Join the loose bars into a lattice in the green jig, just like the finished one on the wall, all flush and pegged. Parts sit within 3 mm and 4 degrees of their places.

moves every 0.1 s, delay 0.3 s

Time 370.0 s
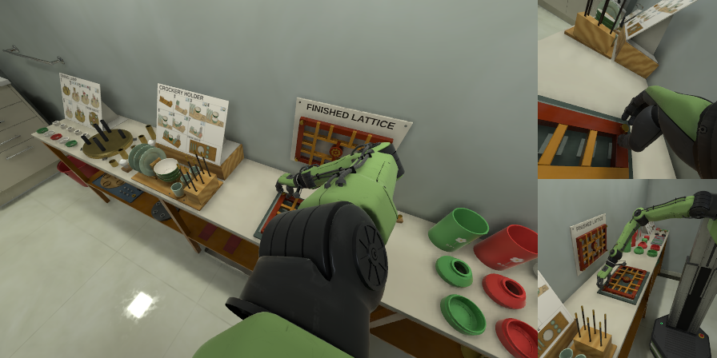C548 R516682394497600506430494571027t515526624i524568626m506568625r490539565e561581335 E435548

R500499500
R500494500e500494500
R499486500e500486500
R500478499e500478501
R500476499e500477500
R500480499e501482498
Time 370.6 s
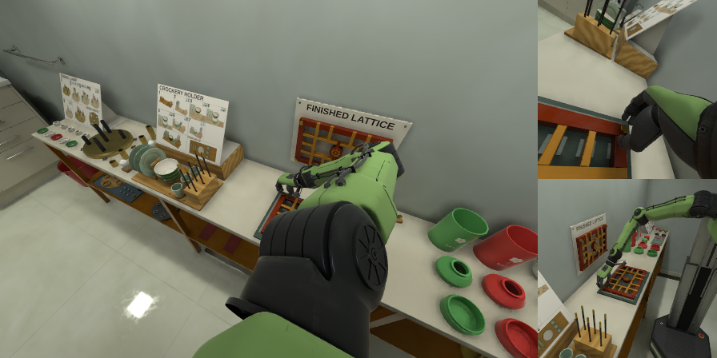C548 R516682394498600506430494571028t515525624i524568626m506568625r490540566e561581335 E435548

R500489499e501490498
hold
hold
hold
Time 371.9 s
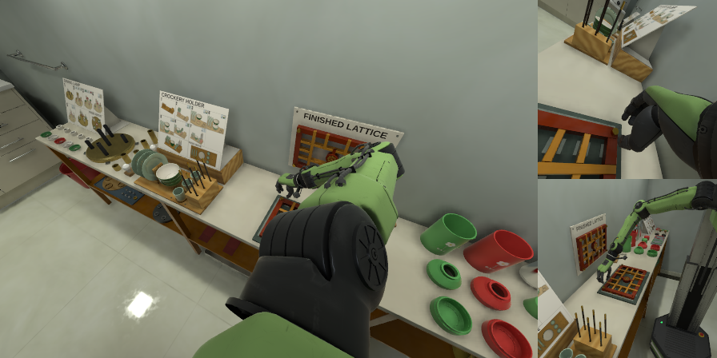C549 R516682394498600506430495571028t515525624i524568626m506568625r490540566e562580335 E435548

B438500499
B433500499
B431500499
B430500498
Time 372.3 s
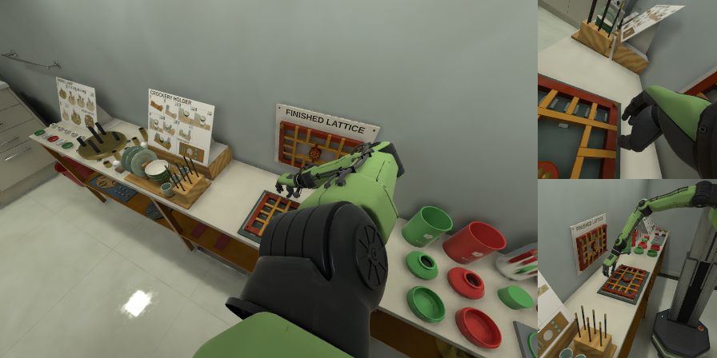C548 R516682394498600506430494571028t515525624i524568626m506568625r490540566e561580335 E435548

B430500498
B431500499
B436500499
B442500499
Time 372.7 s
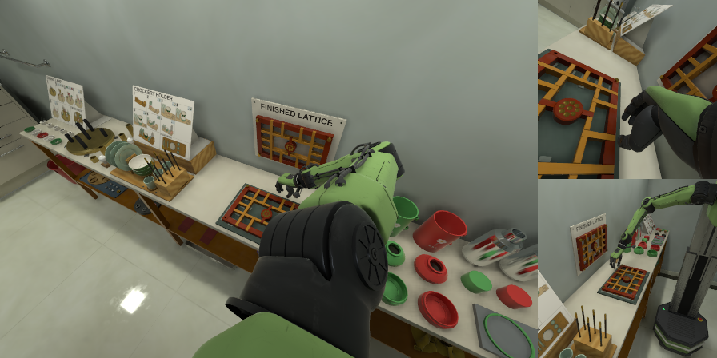C548 R516682394498600506430494571028t515525624i524568626m506568625r490540566e561580336 E435548

B448500499
B455500499
B465500500
B475500500
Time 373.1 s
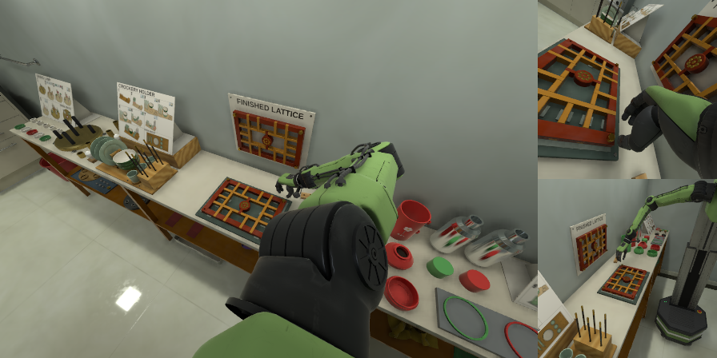C548 R515682394497600506430494571028t515525624i524568626m506568625r490540566e560580336 E435548

B486500500
hold
hold
hold
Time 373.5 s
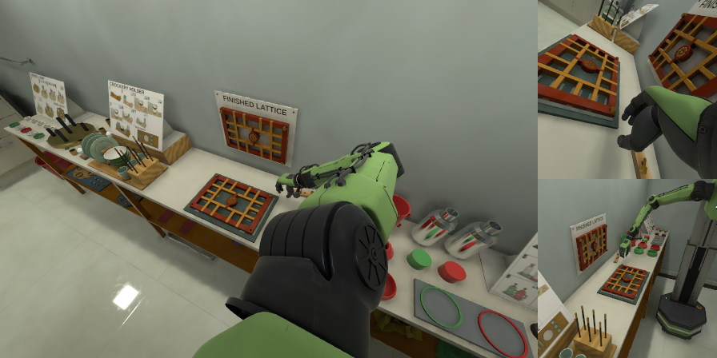C548 R515682394497600506430494571028t515525624i524568626m506568625r490540566e560581336 E435548

hold
hold
hold
hold
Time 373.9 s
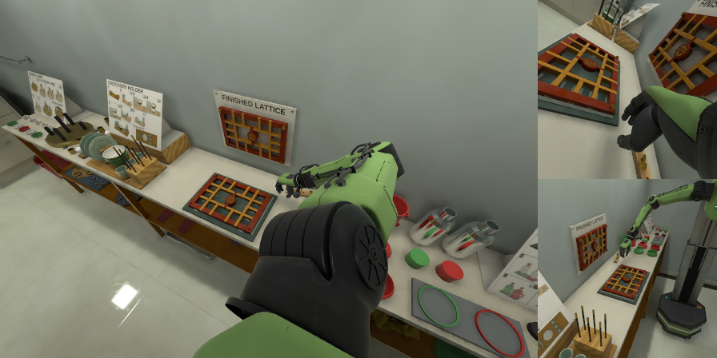C548 R516682394498600506430494571028t515525624i524568626m506568625r490540566e562580335 E435548

hold
R512497506500497499500
R526494513501493497500
R542489519501489496500
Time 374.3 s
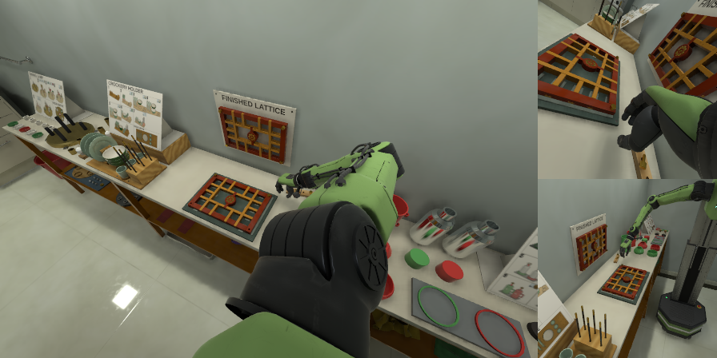C548 R516682394498600506430494571028t515525624i524568626m506568625r490540566e561580336 E435548

R552484522502487495500
R558478522503486495500
R555475517503487495500
R541480510502491496500
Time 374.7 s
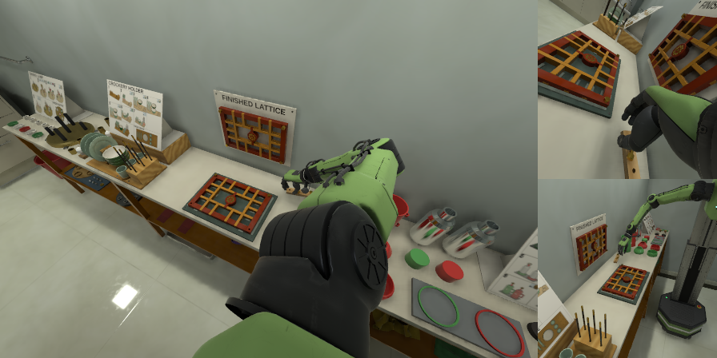C548 R526680399500600507423496564028t515525624i524568626m506568625r490540566e561578337 E435548

R524487505502494497500
R512493502
R506497501
R502499500
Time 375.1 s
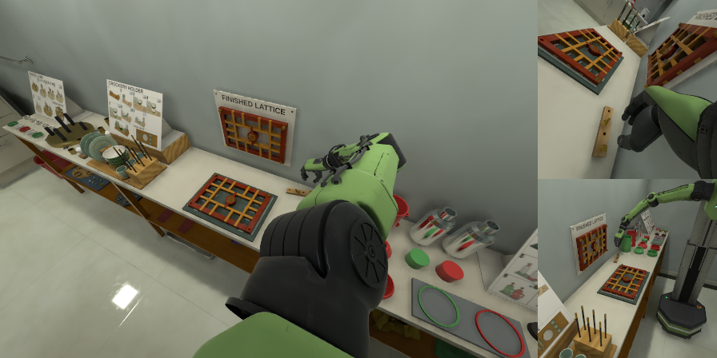C548 R547671407505599511413499549028t515525624i524568626m506568625r490540566e560576338 E435548

hold
hold
R499502500
R499508500e500508500
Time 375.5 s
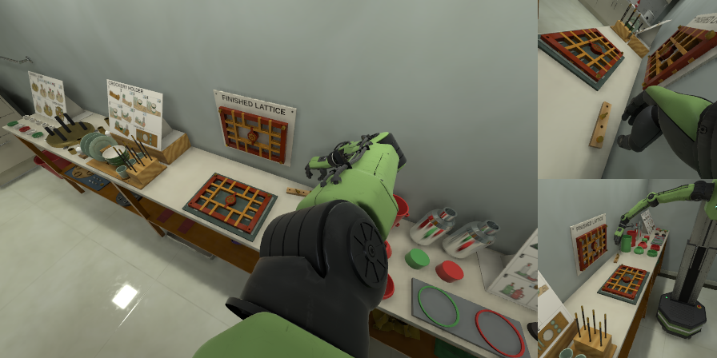C548 R551669407506599512412500547028t515525624i524568626m506568625r490540566e561576338 E435548

R500516500e500516500
R500524500500499500500e501522499
R500528501e501526498
R500528501e501526498
R500526501e501524499
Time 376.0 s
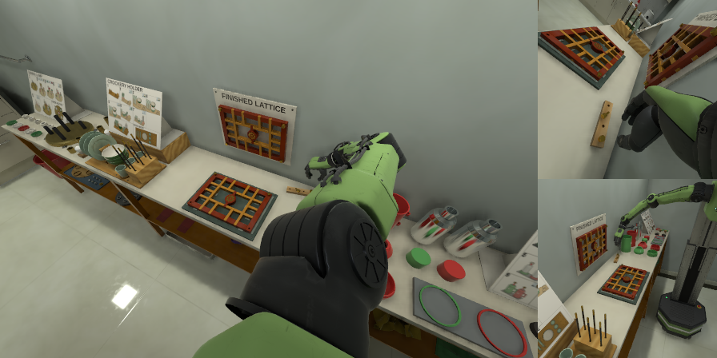C548 R551669407507599512412500547028t515525624i524568626m506568625r490540566e561576338 E435548

R500522501e500522500
R500517501e499519502
hold
hold
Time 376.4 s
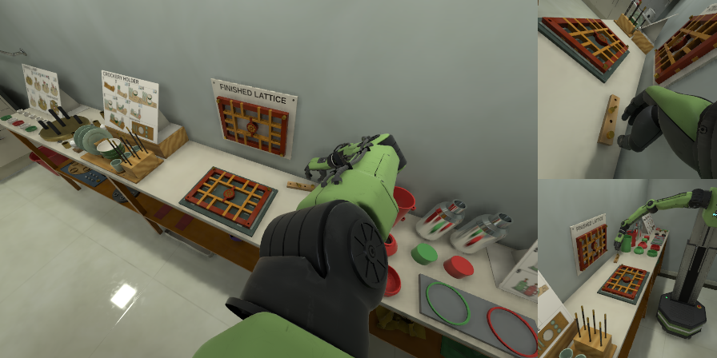C548 R551670407507599513412500547028t515525624i524568626m506568625r490540566e561577337 E435548

hold
R500500499
hold
hold
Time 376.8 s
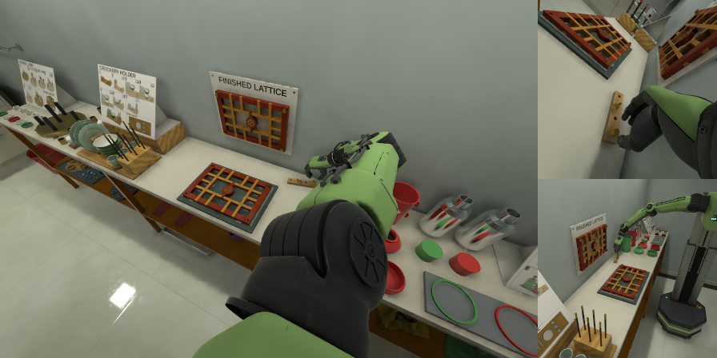C548 R551668407506599512411500546028t515525624i524568626m506568625r490540566e560576338 E435548

hold
R501500499500501500500
hold
R501500499
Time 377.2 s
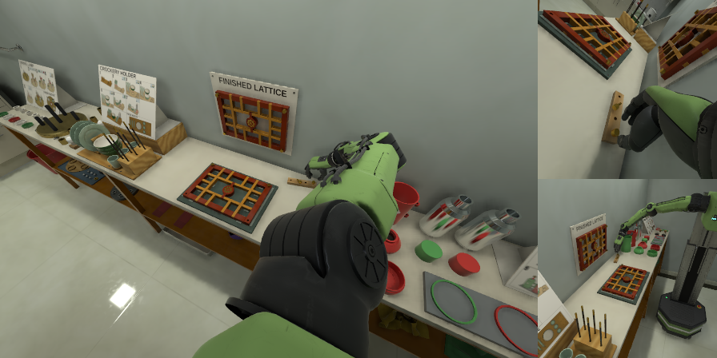C548 R551669407507599512411500546028t515525624i524568626m506568625r490540566e560576338 E435548

hold
hold
hold
R500504500e500505500
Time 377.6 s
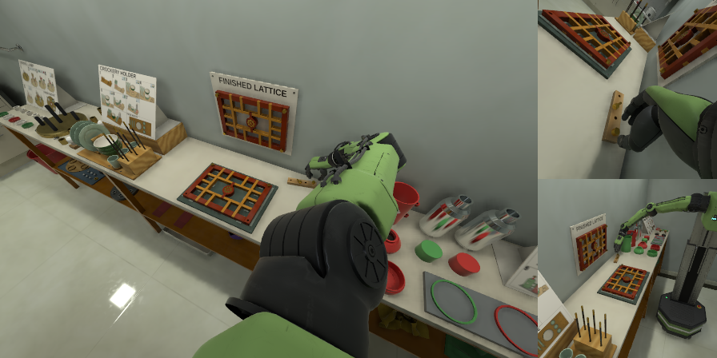C548 R551669407507599512412500547028t515525624i524568626m506568625r490540566e561576338 E435548

R500512500e500512500
R500518500e500518500
R500518500e500518500
R500512500e500512500
hold
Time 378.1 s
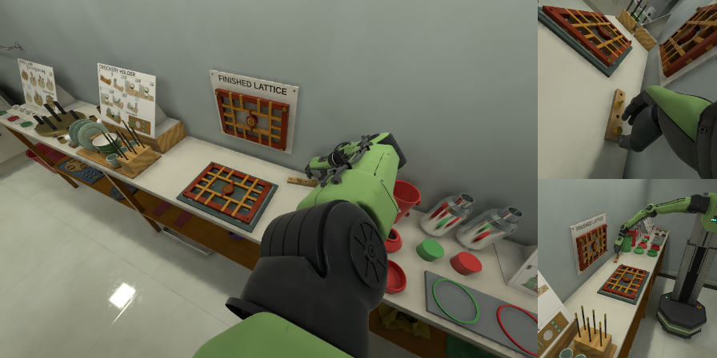C548 R551669407507599512412500547028t515525624i524568626m506568625r490540566e561575338 E435548

hold
hold
hold
hold
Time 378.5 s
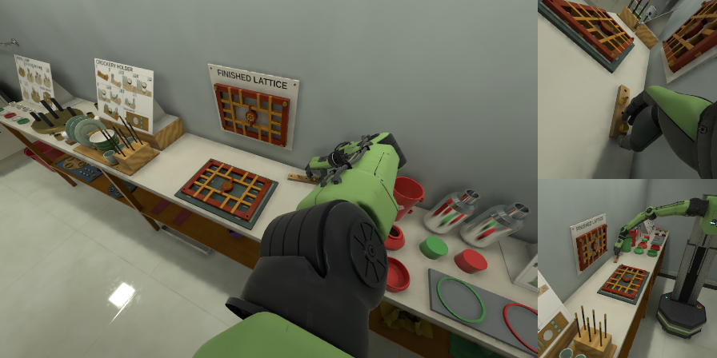C548 R551669407507599512412500547028t515525624i524568626m506568625r490540566e561576338 E435548

Rt500504500i500494500m500495500
hold
Rt500504500i500494500m500495500
Rt500504500i500494500m500495500
Ri500494500m500495500
Rt500504500i500494500m500495500
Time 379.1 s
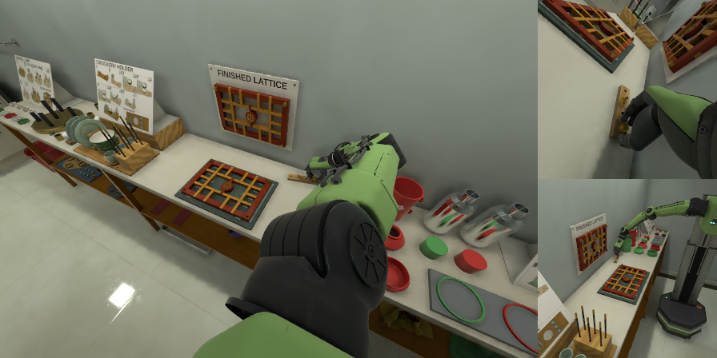C548 R551669407507599512412500547021t515528624i524564626m506564625r490540566e561576338 E435548

Rt500504500i500494500m500495500
Rt500499500i500498499m500495500
Rt500504499i499497499m500498499r500500499
Rt501510497i499496498m500497497r500500497
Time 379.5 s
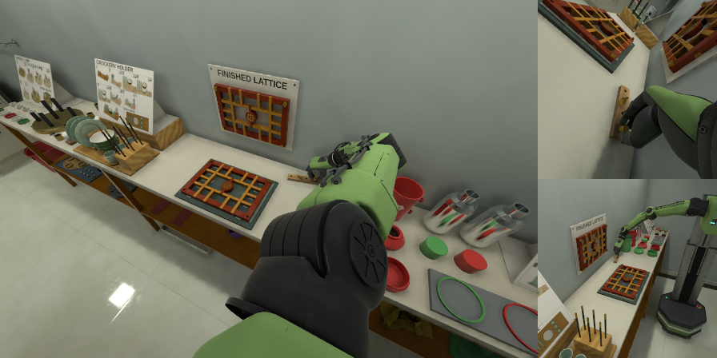C548 R551669407507599512412500547011t515532624i524557626m506558626r490540566e561576338 E435548

Rt501513496i499495498m500497497
Rr500500497
Ri499494498m500494498r500500497
Rr500500497
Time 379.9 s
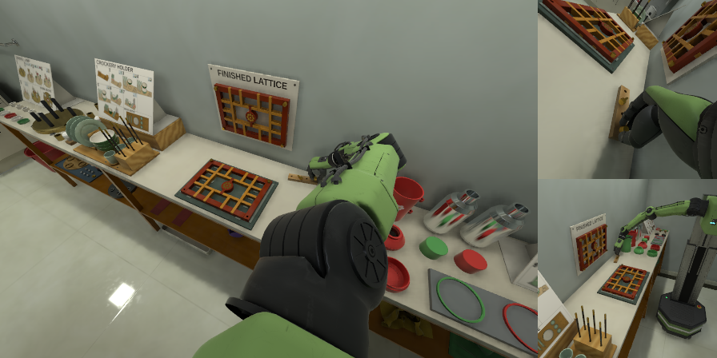C548 R551669407507599512412500547009t515532624i524555626m506557625r490540565e561576338 E435548

Rm500493497r500500497
Rt501511497r500500497
hold
Rm499494497r500499502
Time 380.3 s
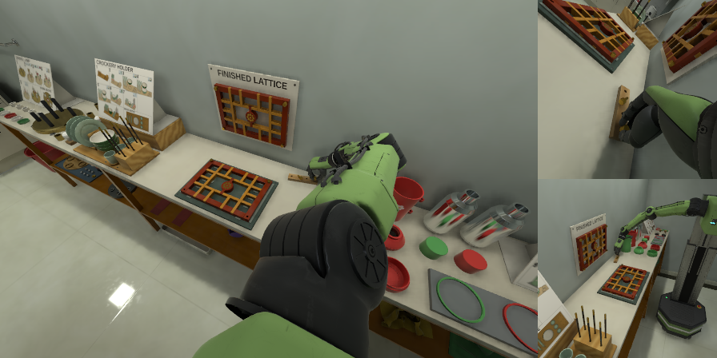C548 R551669407507599512412500547007t515534624i524555625m506557626r490540561e561576338 E435548

hold
hold
Rr500499501
hold
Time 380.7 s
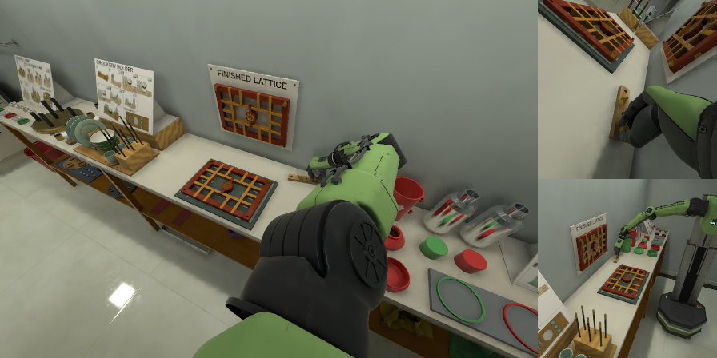C548 R551669407507599512412500547007t515534624i524554625m506557625r490540559e561576338 E435548

Rr500499501
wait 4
R500498500
R500491500e500492500
R500483500e500483500
R499477499e500477500
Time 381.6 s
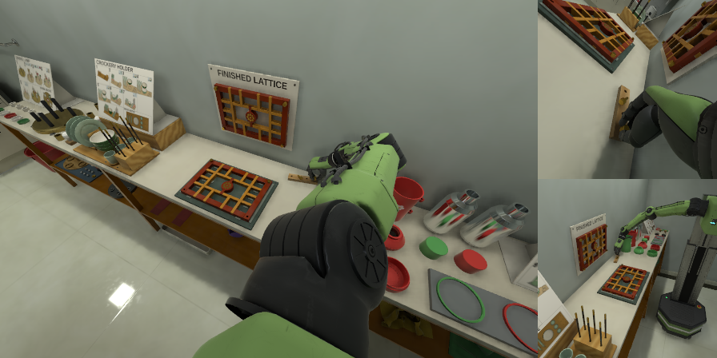C548 R551669407507599512412500547006t515534624i524554625m506557625r490538562e561576338 E435548

R499478498e500478500
R500483499e500483500
R500491500
hold
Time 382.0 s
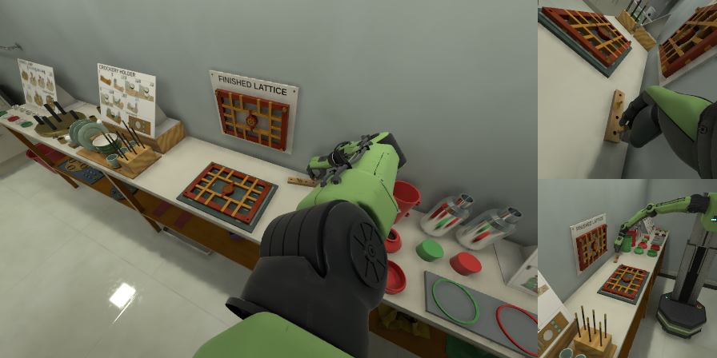C548 R551669407507599512412500547006t515534624i524554625m506557625r490538562e561577338 E435548

R500500500
hold
hold
R488503496499499499500
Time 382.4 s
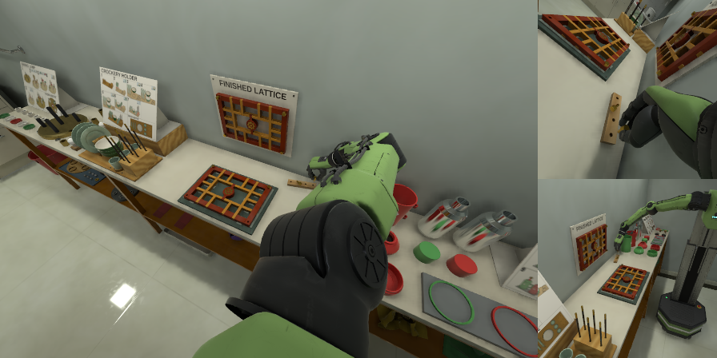C548 R551669407507599512412500547006t515534624i524554625m506557625r490538562e561576338 E435548

R474507491497498498500
R458511485496497497500
R448513478496497497500
R442513473497498497500
R442510470499499497500
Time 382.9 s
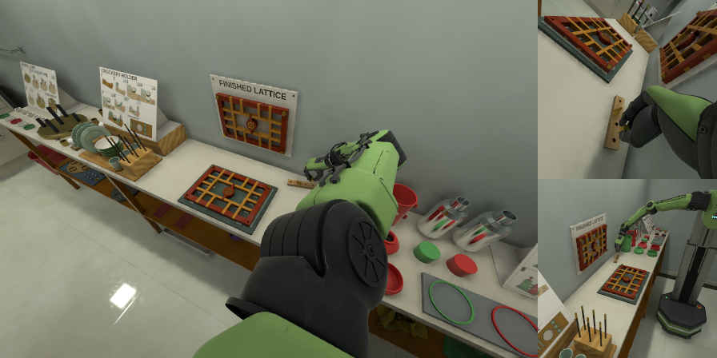C548 R546670406508599510411502546006t515534624i524554625m506557625r490538562e560574339 E435548

R444507468501500497500
R446503465502501497500
R448499461
R452495457501501499500
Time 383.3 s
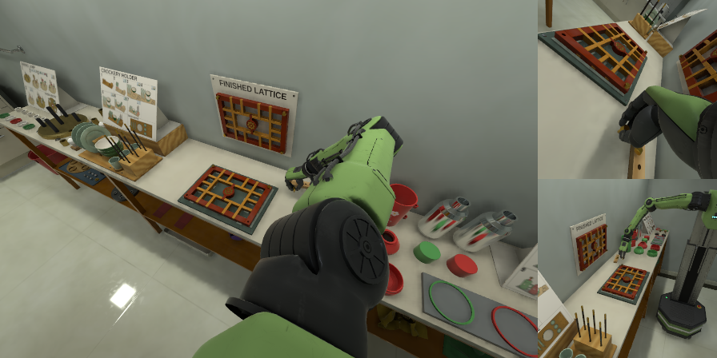C548 R524676395512599506410508543006t515534624i524554625m506557625r490538562e557568343 E435548

R457492453502501500500
R461488451501501502500
R464483450501501504500
R468480452501501505500
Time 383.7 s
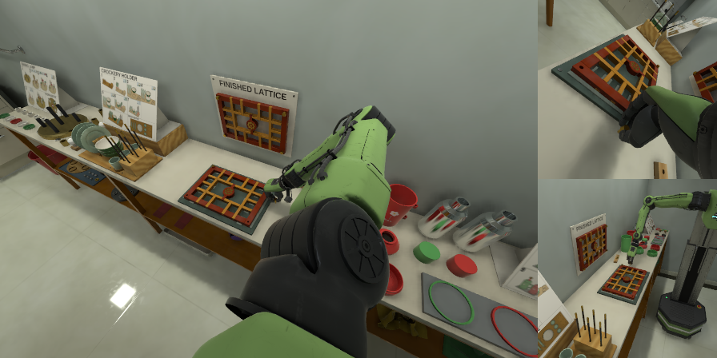C548 R502676379516598509411510544006t515534624i524554625m506557625r490538562e552564346 E435548

R476483463501501504500
R486488477
R493494489500500501500
hold
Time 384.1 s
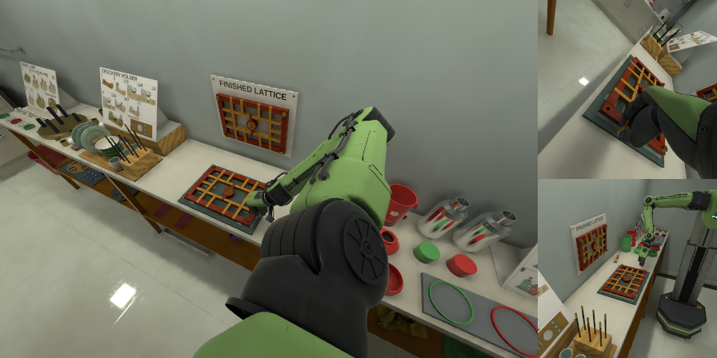C548 R487670358512599511412505546006t515534624i524554625m506557625r490538562e553566345 E435548

hold
hold
B502500500
B510500500
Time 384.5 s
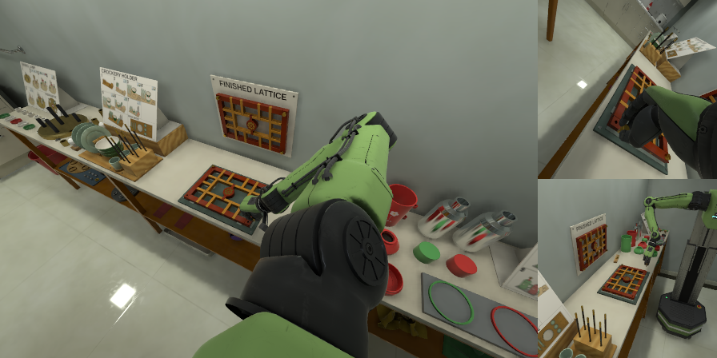C548 R483666352510599511412503547006t515534624i524554625m506557625r490538562e554568344 E435548

B521500500
B532500500
B541500500
B550500500
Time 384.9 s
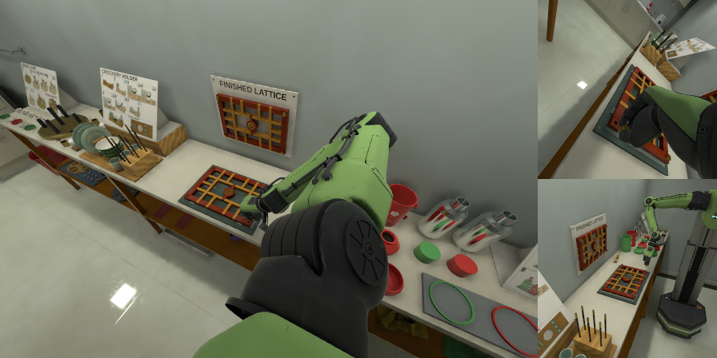C548 R483666352509599511412503547006t515534624i524554625m506557625r490538562e553568345 E435548

B558500500
B564500500
B567500500
B569500500
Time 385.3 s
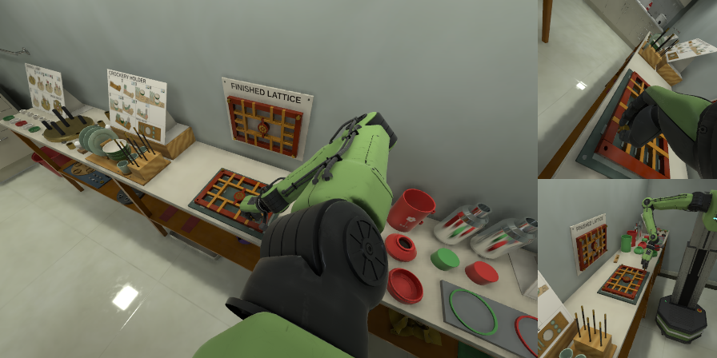C548 R483667352509599511412503547006t515534624i524554625m506557625r490538562e554568344 E435548

B569500500
B567500500
B563500500
B558500500
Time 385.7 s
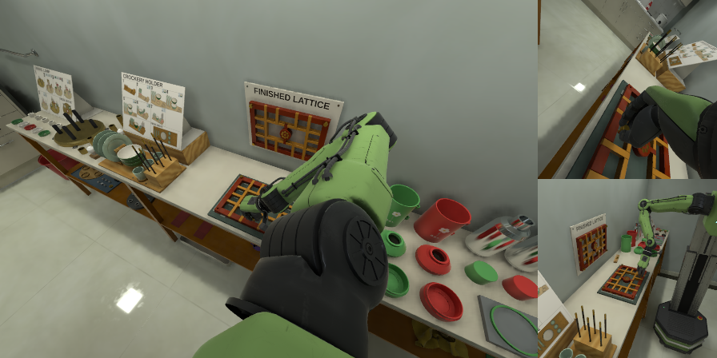C548 R483667352510599511412503547006t515534624i524554625m506557625r490538562e554568344 E435548

B551500500
B543500500
B533500500
B522500500
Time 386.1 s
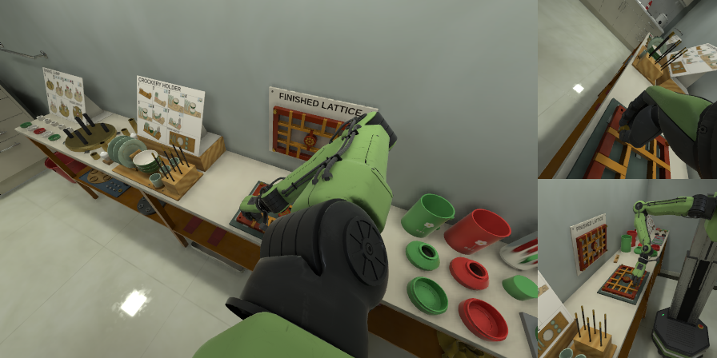C548 R484667352510599511412504547006t515534624i524554625m506557625r490538562e555567344 E435548

B511500500
hold
hold
hold
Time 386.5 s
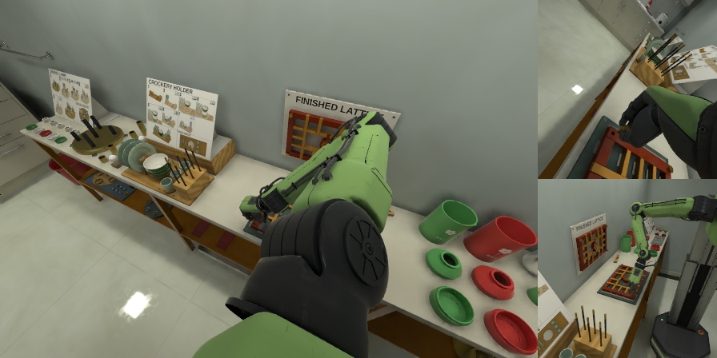C549 R484667352510599511412504547006t515534624i524554625m506557625r490538562e555567344 E435548

hold
hold
hold
hold
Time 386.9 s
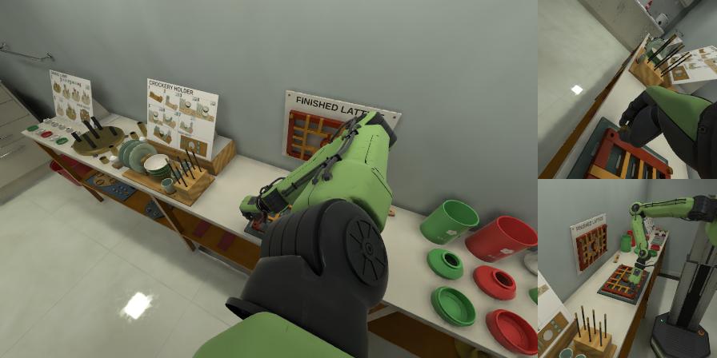C548 R483667352510599511412503547006t515534624i524554625m506557625r490538562e554567345 E435548

hold
R500503500e500503500
R500508500e500508500
R500511500e500511500
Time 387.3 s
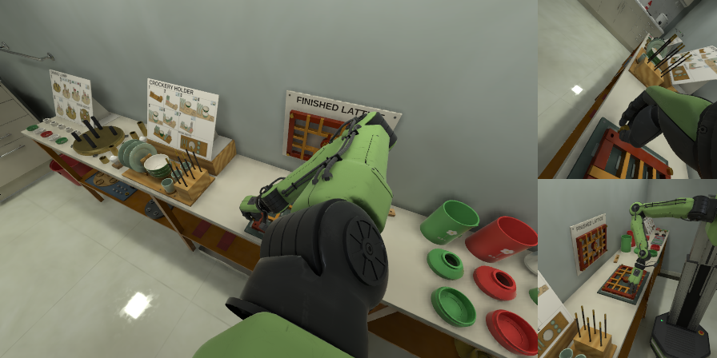C548 R483667352510599511412503547006t515534624i524554625m506557625r490538562e554567344 E435548

R499509500e499509500
hold
hold
R500499499
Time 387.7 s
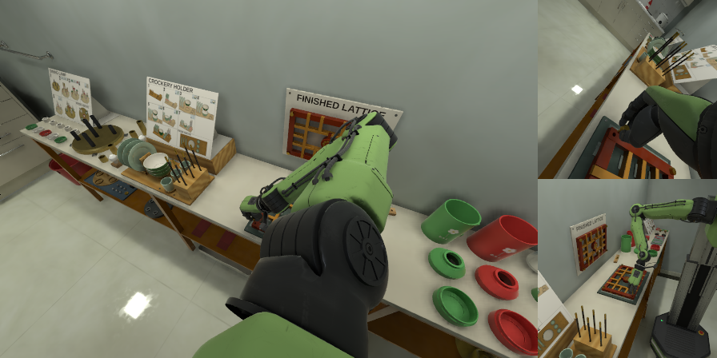C548 R483667352510599511412503547006t515534624i524554625m506557625r490538562e554568344 E435548

hold
hold
R502501499
R503503499
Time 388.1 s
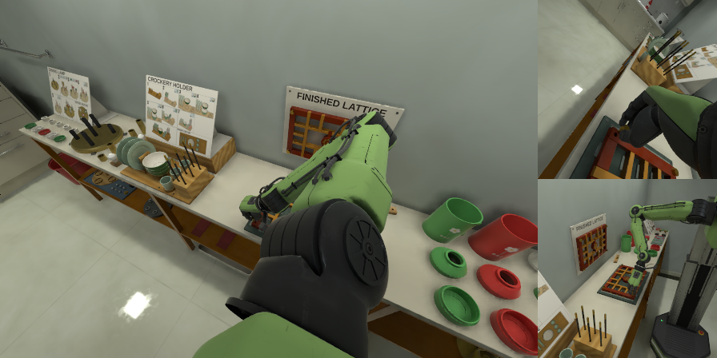C548 R483666352510599511412503547006t515534624i524554625m506557625r490538562e554567345 E435548

hold
hold
hold
hold
